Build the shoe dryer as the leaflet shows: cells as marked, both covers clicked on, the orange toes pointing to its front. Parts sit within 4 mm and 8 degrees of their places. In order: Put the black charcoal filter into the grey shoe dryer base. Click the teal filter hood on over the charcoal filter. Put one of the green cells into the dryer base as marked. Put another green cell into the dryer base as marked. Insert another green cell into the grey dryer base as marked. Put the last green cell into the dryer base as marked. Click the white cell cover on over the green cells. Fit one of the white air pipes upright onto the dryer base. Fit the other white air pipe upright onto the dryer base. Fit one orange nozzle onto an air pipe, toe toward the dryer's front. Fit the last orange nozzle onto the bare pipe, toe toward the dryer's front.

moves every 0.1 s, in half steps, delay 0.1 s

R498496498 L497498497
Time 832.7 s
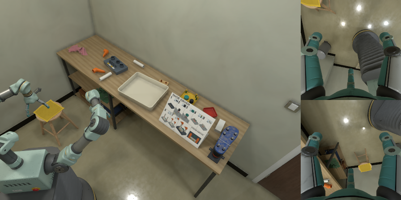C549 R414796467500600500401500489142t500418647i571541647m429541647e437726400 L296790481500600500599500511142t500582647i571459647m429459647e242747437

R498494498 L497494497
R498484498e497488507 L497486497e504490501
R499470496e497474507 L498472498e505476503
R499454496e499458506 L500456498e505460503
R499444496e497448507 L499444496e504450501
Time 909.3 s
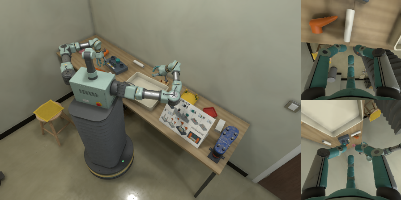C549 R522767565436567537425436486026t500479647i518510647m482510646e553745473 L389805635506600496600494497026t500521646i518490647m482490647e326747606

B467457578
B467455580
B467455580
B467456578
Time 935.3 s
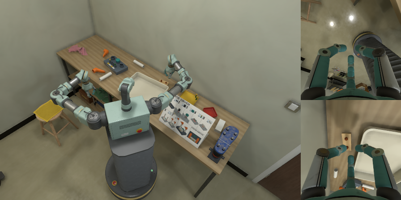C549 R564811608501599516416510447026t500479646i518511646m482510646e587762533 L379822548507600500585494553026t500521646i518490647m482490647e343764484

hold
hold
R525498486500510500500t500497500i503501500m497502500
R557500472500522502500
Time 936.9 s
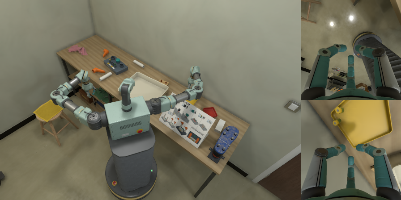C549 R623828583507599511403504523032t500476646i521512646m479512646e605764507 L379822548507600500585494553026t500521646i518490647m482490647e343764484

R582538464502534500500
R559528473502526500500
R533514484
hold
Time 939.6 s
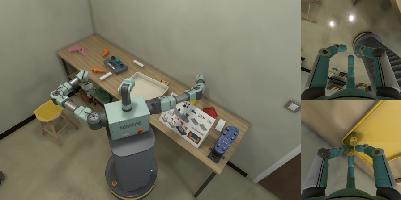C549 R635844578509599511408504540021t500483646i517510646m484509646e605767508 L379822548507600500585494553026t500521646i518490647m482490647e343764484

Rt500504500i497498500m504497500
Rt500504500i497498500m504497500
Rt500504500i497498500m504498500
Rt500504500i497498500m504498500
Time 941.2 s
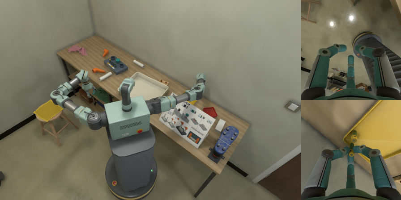C549 R636840578509599511408504540008t500489645i513507645m491505645e605766507 L379822548507600500585494553026t500521646i518490647m482490647e343764484

R455424494499482502500
R424430492497470503500
R401444491497462503500
R390454490496458501500
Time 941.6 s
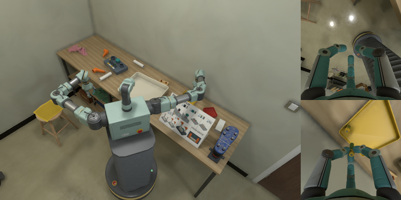C549 R624827577506599510403504525008t500489645i513507645m491505645e607762501 L379822547507600500585494553026t500521646i518490647m482490647e343764484

R393458491499460502500
R412466493499468502500
R435474493499476502500
R464486494498486500500
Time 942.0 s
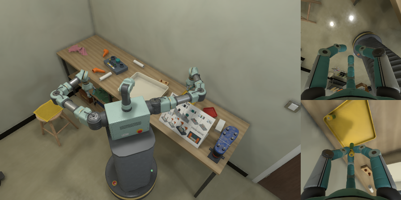C549 R608821576504599510400503505008t500489645i513507645m491505645e608761499 L379822548507600500585494553026t500521646i518490647m482490647e343764484

hold
R495496497
hold
R500496498500500502500
hold
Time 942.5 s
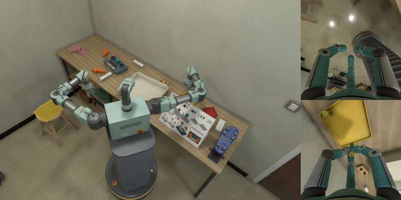C549 R607821576503599510400503502008t500489645i513507645m491505645e608761499 L379822548507600500585494553026t500521646i518490647m482490647e343764484

hold
B501500501
B507502510
B519507526
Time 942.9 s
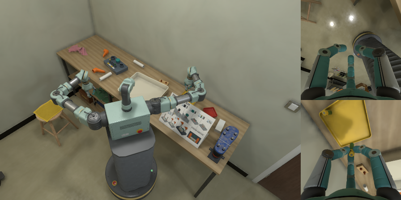C549 R605821577502599510400502501008t500489645i513507645m491505645e607761501 L378821547507600500584494553026t500521646i518490647m482490647e342764484

B532512542
B540516553
B543517557
R494496499500500498500 B540515553
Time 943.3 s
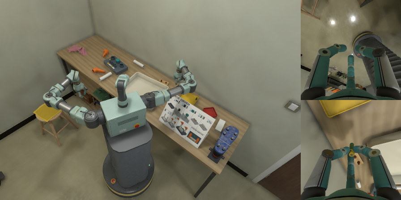C549 R578821604501599510401502489008t500489645i513507645m491505645e593761523 L356822546507600501577494563026t500521646i518490647m482490647e331764479

B531511542
Rm523487483 B518507525
B508502511
B509497510
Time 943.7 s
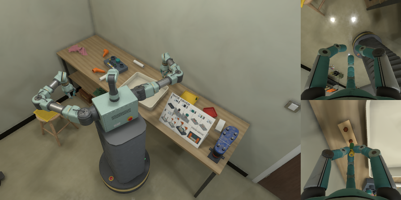C549 R551820623501599510402503478008t500489645i513507645m491505645e572760548 L337822542507600502570494571026t500521646i518490647m482490647e317763471

B519493520
B531490532
B541489542
B548488548
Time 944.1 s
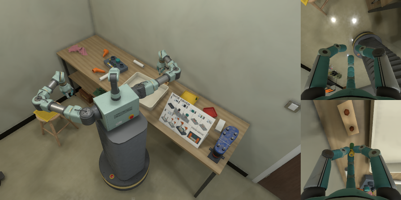C549 R539821638499599511404502472008t500489645i513507645m491505645e565761563 L331821542506600502565494576026t500521646i518490647m482490647e316764472

B550487550
B548487548
B543488544
B535490536
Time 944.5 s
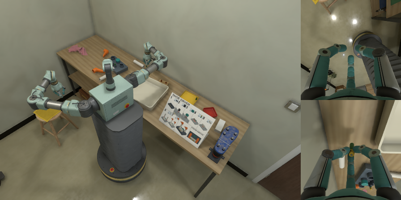C549 R504821669498600510409503458008t500489645i513507645m491505645e542761597 L312822545506600503553494584026t500521646i518490647m482490647e309764472

B525493526
B514496515
hold
hold
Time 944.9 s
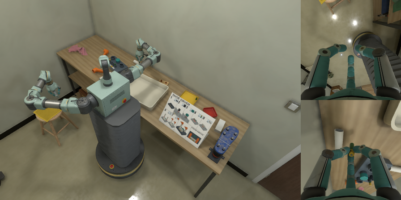C549 R487821682498600510412503452008t500489645i513507645m491505645e528761615 L304822544506600503547494588026t500521646i518490647m482490647e304763470

hold
hold
hold
hold
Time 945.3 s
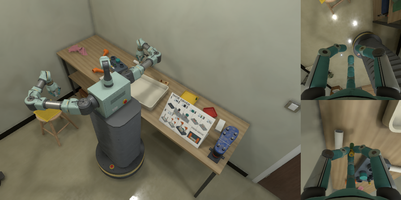C549 R488821680497599510412503452008t500489645i513507645m491505645e527761615 L305821543506600503547494588026t500521646i518490647m482490647e305763471

hold
hold
R504494495
hold
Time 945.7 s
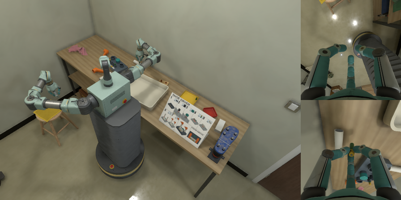C549 R488821681498599510412503452008t500489645i513507645m491505645e527761615 L304822543506600503548494588026t500521646i518490647m482490647e305764471

hold
hold
R473494500
R445490503498502499500
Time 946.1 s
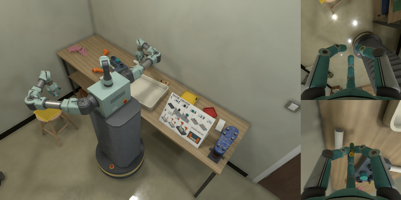C549 R487821681498599510412503452008t500489645i513507645m491505645e527761615 L304822544506600503548494588026t500521646i518490647m482490647e305764471

R409488507499502498500
R389488510497504497500t501518489i475487482m523488484
R379488509497504497500
R377488508497504497500
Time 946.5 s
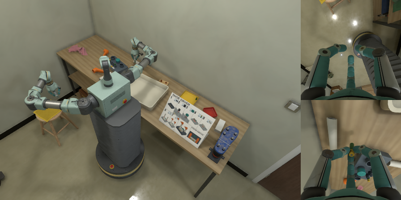C549 R472819683499600508412503453008t500489645i513507645m491505645e519764621 L304822543506600503548494588026t500521646i518490647m482490647e305764471

R376488506497502497500
R376490504497502497500
R375492499497504497500
R376494498497504495500
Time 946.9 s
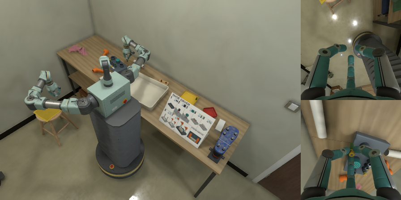C549 R448818684501600506411504455008t500490645i512507645m491505646e498768632 L304822544506600503548494588026t500521646i518490647m482490647e305764471

R376496496497504497500
R377498494497502497500
R380502490
R389506487
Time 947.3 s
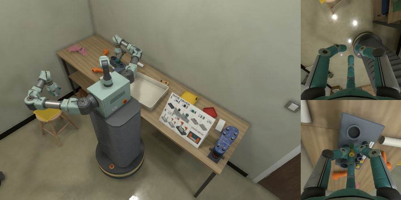C549 R429818684503600503410504457008t500490645i512507645m491505646e483768636 L304822544506600503548494588026t500521646i518490647m482490647e305763471

R413512483
R440516485
R470512489
hold
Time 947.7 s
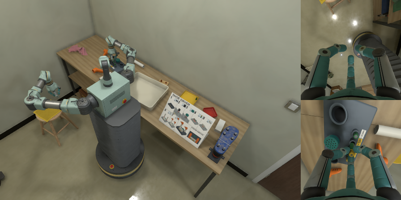C549 R414821682504600503410505457008t500490645i512507645m491505646e468770637 L304822543506600503548494588026t500521646i518490647m482490647e305763471

R499500496
hold
hold
R502506499501500502500
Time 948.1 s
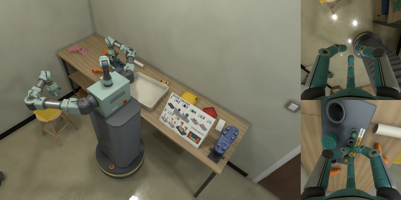C549 R413822682503600504410505457008t500490645i512507645m491505646e468770637 L304822543506600503548494588026t500521646i518490647m482490647e305763471

R504516501503500505500
R506524502503500505500
R504524499
R501524498501500502500
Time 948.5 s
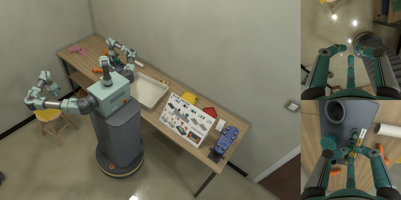C549 R414826682501600505410503457008t500490645i512507645m491505646e470773637 L304822543506600503548494588026t500521646i518490647m482490647e305763471

R501524496
R501524496
R501522496t501518489i476485482
R501524498
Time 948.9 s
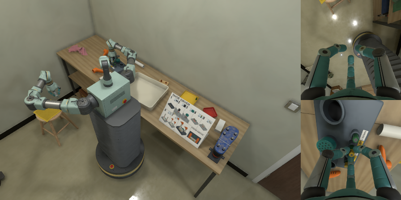C549 R414830682501600505410503457008t500490645i512507645m491505646e470775637 L304822543506600503548494588026t500521646i518490647m482490647e305763471

R501522498
R501516496
R501508496
hold
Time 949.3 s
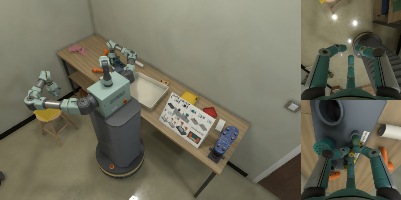C549 R414832682500600505410502457007t500489645i512506645m491505645e470777636 L304821543506600503548494588026t500521646i518490647m482490647e305763471

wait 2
Rt501518489i476487483
R501506496t501512494i483491490m515492491
R499500496t500503498i496498498m504498498
R499496496t500499500i501500500m499501500
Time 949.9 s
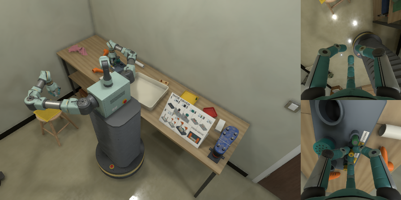C549 R414832682500600505410502457008t500489646i513506645m491505645e470777636 L304822543506600503548494588026t500521646i518490647m482490647e305764471

Rt500498500i502501500m498501500
R501496496t500498500i503502500m497502500
Rt500495500i504503500m495504500
Rt500494500i505504501m494504500
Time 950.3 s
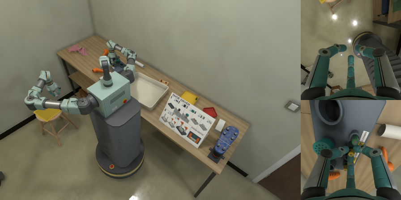C549 R414832682501600505410503457014t500485646i515507645m488506646e470777636 L304822544506600503548494588026t500521646i518490647m482490647e305763471

Ri503502501
Ri500501501m497502501
hold
R501492498i499500501
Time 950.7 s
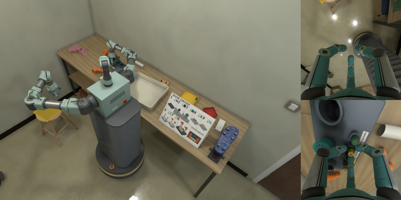C549 R414832682501600505410503457025t500480646i518510646m482510646e470777636 L304822543506600503548494588026t500521646i518490647m482490647e305763471

R501482498
R503464497
R507444496t500499501
R533436493500496500500
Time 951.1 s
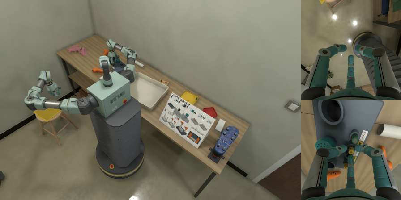C549 R414829682501600505410503457025t500480646i518510647m482510647e470775636 L304822544506600503548494588026t500521646i518490647m482490647e305763471

R574442488499492502500
R613454483501484502500
R633464480501476504500
R638468477502470507500
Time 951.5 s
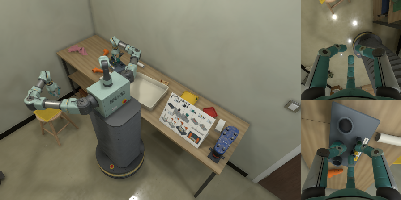C549 R427820681499600506413502451026t500479647i518510647m482510647e481770636 L304822543506600503548494588026t500521646i518490647m482490647e305763471

R636466475502468507500
R631462473502468507500
R622458473503468505500
R605460474501472504500
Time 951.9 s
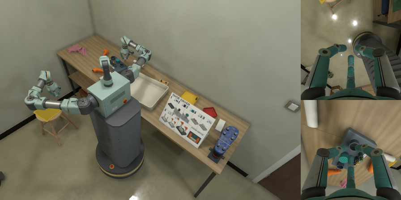C549 R453813676493600507425499434026t500479647i518510647m482510647e510765627 L304822543506600503548494588026t500521646i518490647m482490647e305763471

R583466478501478502500
R554476484501486502500
hold
hold
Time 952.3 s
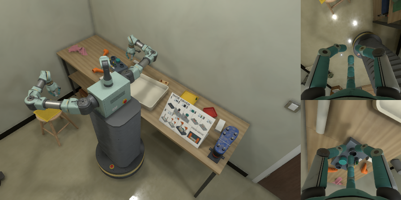C549 R464809674491599507432499426026t500479647i518510647m482510647e519763622 L304821543506600503548494588026t500521646i518490647m482490647e305764471

R501496496
hold
hold
B497501498
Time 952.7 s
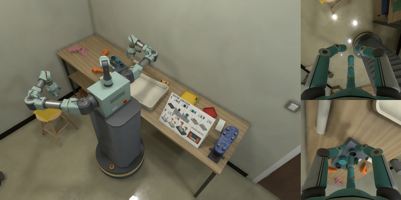C549 R464809674491599507432499426026t500479647i518510647m482510647e520762621 L304822544506600503548494588026t500521646i518490647m482490647e305764471

B487505491
B472510482
B459515473
B450519467
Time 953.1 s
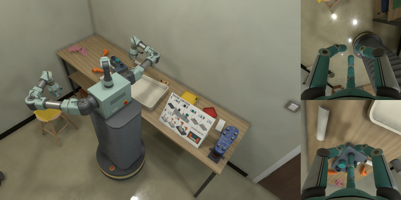C549 R477810664492599507429499430026t500479647i518510647m482510647e531762607 L311822541506600502552495585026t500521646i518490647m482490647e308763467

B446521464
B446521464
B452519468
B462515474
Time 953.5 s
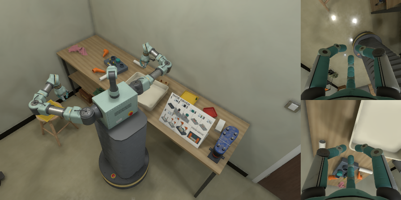C549 R506808635492599508422499437026t500479647i518510647m482510647e552762576 L328821531506600503560494580026t500521646i518490647m482490647e317764460

B474510482
B488504491
B492500490
B485497478
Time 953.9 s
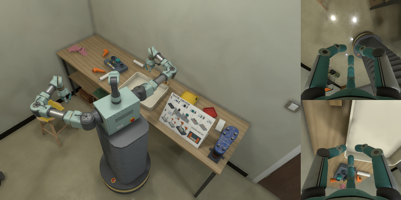C549 R515809626492599508420499441026t500479647i518510647m482510647e559763565 L333822529507600502563494577026t500521646i518490647m482490647e320764458

B472495460
B461494445
B453493436
B450493433
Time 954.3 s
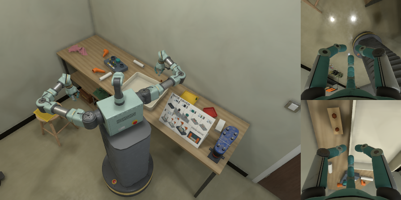C549 R544809610494599509413499451026t500479647i518510647m482510647e577762546 L351822536507600501572494569026t500521646i518490647m482490647e327763464

B453493435
B459495442
B468496455
B480497471
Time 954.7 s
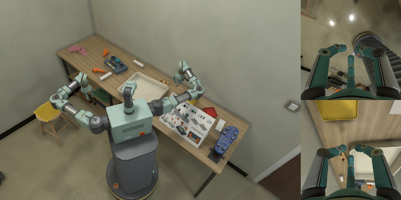C549 R586809574495599510405498469026t500479647i518510647m482510647e608762502 L383821539507600500584494553026t500521646i518490647m482490647e347764476

hold
hold
hold
hold
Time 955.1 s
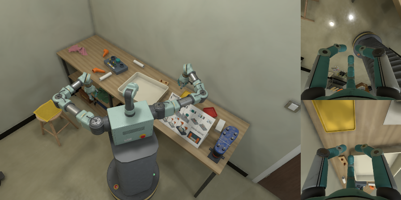C549 R589809572496599510404499471026t500479647i518510647m482510647e610763498 L385822540507600499585494552026t500521646i518490647m482490647e349764477

hold
hold
hold
hold
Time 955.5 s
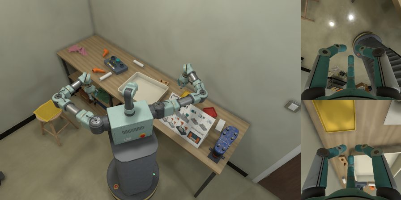C549 R590809570495599511404499471026t500479647i518510647m482510647e611762497 L386821539507600500585494552026t500521646i518490647m482490647e349763477

hold
hold
hold
hold
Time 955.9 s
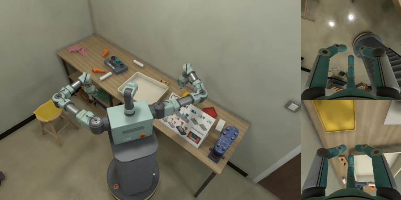C549 R589809571496599510404499471026t500479647i518510647m482510647e611762497 L386822540507600500585494552026t500521646i518490647m482490647e349764477

R502498493i501501500
R512506476t500497500i503502500m497502500
R528518458
R550530438
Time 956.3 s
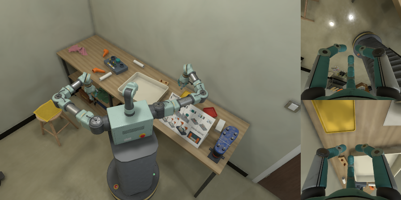C549 R592811568496599510404499471030t500477647i520511647m480511647e612762494 L386822540507600500585494552026t500521646i518490647m482490647e349764477

R568540429
R582546434498504500500
R592550448496508499500
R598552471493512498500
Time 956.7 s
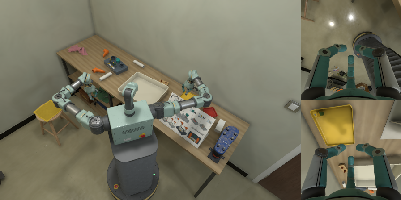C549 R603817558496599510404498472032t500476647i521512647m479512647e616759483 L386821540507600500585494552026t500521646i518490647m482490647e349764477

R601554493491514496500
R601550517491514496500
R598546537493514496500
R590540553493514496500
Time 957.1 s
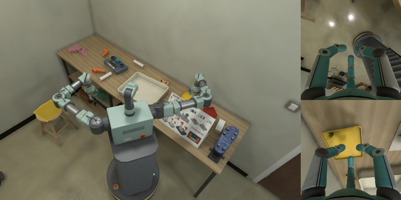C549 R623828559498600504402499481032t500476647i521512647m479512647e615760487 L386822540507600500585494552026t500521646i518490647m482490647e349764477

R578534563493514496500
R558524557495510497500
R537514546497508497500
R519504526
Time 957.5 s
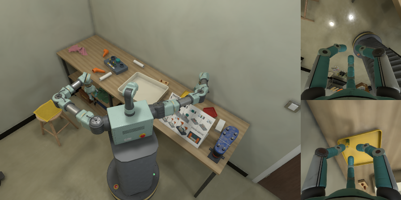C549 R635834569499600501401499488032t500476647i521512647m479512647e607768503 L386822540507600500585494552026t500521646i518490647m482490647e349764477

hold
hold
hold
R498496499500500500500
